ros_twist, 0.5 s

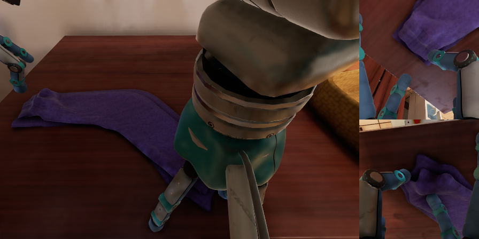R 227 -39 787, 0 -1 -100, 78 63 -1, 32, tips 0 -23 123, 81 0 119, 0 23 123, -81 0 119. L 354 279 822, 1 -1 -100, 8 -100 1, 33, tips 0 23 123, 81 0 119, 0 -24 123, -81 0 119. Base. Head 0 51. Camera 153 0 989, 63 0 -78, 0 -100 0

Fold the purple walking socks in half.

right_twist: {linear: {x: 0.001, y: -0.001, z: -0.031}, angular: {x: 0.00, y: -0.01, z: 0.00}}
right_gripper: {position: 0.033}
right_thumb: {thumb_x: 0.000, thumb_y: 0.000, thumb_z: 0.000}
right_index: {index_x: 0.000, index_y: 0.000, index_z: 0.000}
right_middle: {middle_x: 0.000, middle_y: 0.000, middle_z: 0.000}
right_ring: {ring_x: 0.000, ring_y: 0.000, ring_z: 0.000}
left_twist: {linear: {x: 0.000, y: 0.001, z: 0.000}, angular: {x: 0.00, y: 0.00, z: 0.03}}
left_gripper: {position: 0.033}
left_thumb: {thumb_x: 0.000, thumb_y: 0.000, thumb_z: 0.000}
left_index: {index_x: 0.000, index_y: 0.000, index_z: 0.000}
left_middle: {middle_x: 0.000, middle_y: 0.000, middle_z: 0.000}
left_ring: {ring_x: 0.000, ring_y: 0.000, ring_z: 0.000}
cmd_vel: {linear: {x: 0.000, y: 0.000}, angular: {z: 0.000}}
head: {pan: 0.00, tilt: 0.00}
